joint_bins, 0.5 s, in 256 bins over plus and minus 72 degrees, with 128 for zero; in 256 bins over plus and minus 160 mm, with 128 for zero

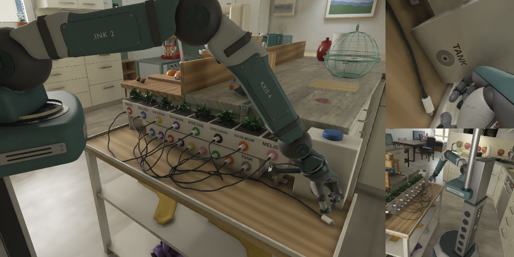R joints 21 72 73 -7 -47, 704 -264 45, 5 -49 -87, 96 25 -9, 12, tips 17 28 106, 18 66 108, 6 43 75. Torso joints 664. Base. Camera 143 -571 504, 40 83 -39, 90 -44 -1

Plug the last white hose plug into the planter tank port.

127 133 127 120 131 34 128 128 128 128 128 128 128 128 128 128 128 128 128
